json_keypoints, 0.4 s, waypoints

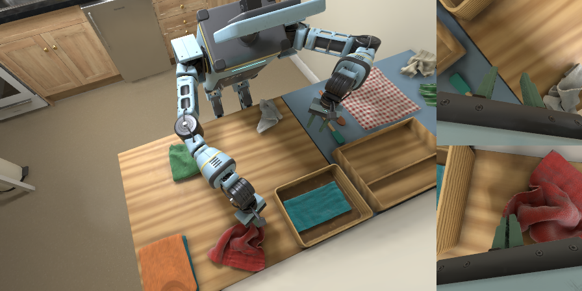R 784 -233 854, 45 19 -87, 40 -92 1, 3. L 531 154 941, 17 -17 -97, -75 -67 -1, 41. Base. Camera 847 -376 1704, -45 13 -88, 36 93 -5
{"right": {"points": [730.4, -255.7, 959.4, 779.2, -222.3, 854.4, 788.5, -243.5, 854.5]}, "left": {"points": [511.4, 174.6, 1057.5, 508.6, 133.6, 940.7, 554.3, 174.4, 941.3]}, "base": [0.0, 0.0, 0.000]}

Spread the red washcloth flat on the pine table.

{"right": {"points": [710.2, -273.5, 1028.3, 753.9, -236.1, 922.2, 765.9, -258.0, 922.3]}, "left": {"points": [511.6, 174.8, 1057.5, 508.8, 133.8, 940.7, 554.4, 174.6, 941.4]}, "base": [-0.1, 0.0, 0.000]}
